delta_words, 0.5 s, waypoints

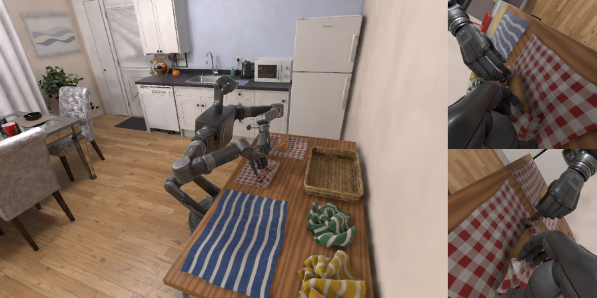R 146 753 1116, 29 95 -12, 39 0 92, 52, tips 15 13 124, 21 80 125, 4 80 125, -13 81 121, -27 83 109. L 210 758 1286, 28 95 -15, 39 3 92, 34, tips 15 -13 124, 15 -80 125, 7 -44 74, -10 -40 66, -21 -39 59. Base. Camera 1674, -3 48 88, 100 6 0

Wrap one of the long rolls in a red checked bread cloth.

R left 2 up 2 near 1 tipaway 0 open 1t500500500i500501500m501500500r501499501l500500500 L left 1 up 2 away 1 close 1t500500500i500500500m500500500r500500500l500500500 B500500500
